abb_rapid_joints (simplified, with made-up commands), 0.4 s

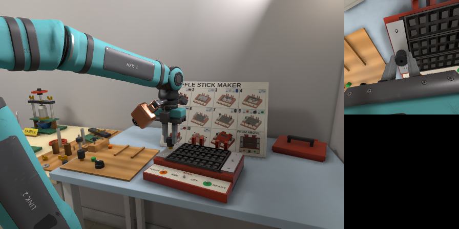R joints 30 -20 125 0 76 169, 387 -190 88, 0 0 -100, -33 -94 0, 24. Camera -349 -310 368, 96 14 -24, 14 -99 -2
MoveAbsJ [30.2,-20.5,124.9,-0.1,75.6,169.4], v10, fine, tool0;
g_MoveTo 23.8;

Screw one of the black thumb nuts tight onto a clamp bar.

MoveAbsJ [30.2,-20.5,124.9,0.2,75.6,154.2], v10, fine, tool0;
g_MoveTo 38.8;
